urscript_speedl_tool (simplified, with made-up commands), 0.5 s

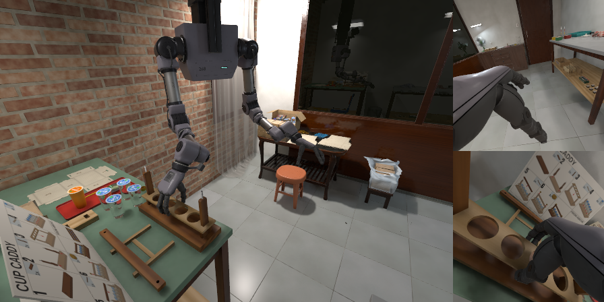R -213 505 634, 0 100 1, -60 0 -80, 65, tips 15 6 124, 24 86 125, 5 86 125, -12 43 56, -28 40 51. L 418 505 960, 0 87 -49, -89 23 40, 96, tips 15 12 123, 26 -105 124, 5 -106 125, -16 -106 122, -40 -102 103. Base. Camera 1380, -1 40 91, 100 3 0

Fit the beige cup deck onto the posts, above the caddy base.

right: speedl(in_tool([-0.035, 0.005, -0.059, -0.02, 0.05, 0.10]), a=5)
right: rq_move(51)
right: set_thumb([0.000, -0.015, 0.000])
right: set_index([0.002, 0.014, 0.000])
right: set_middle([0.000, 0.014, 0.000])
right: set_ring([0.000, -0.002, 0.006])
right: set_little([-0.001, -0.001, 0.003])
left: speedl(in_tool([0.000, 0.000, 0.000, 0.00, 0.00, 0.00]), a=5)
left: rq_move(0)
left: set_thumb([0.000, 0.000, 0.000])
left: set_index([0.000, 0.000, 0.000])
left: set_middle([0.000, 0.000, 0.000])
left: set_ring([0.000, 0.000, 0.000])
left: set_little([0.000, 0.000, 0.000])
set_base([0.000, 0.000, 0.000])
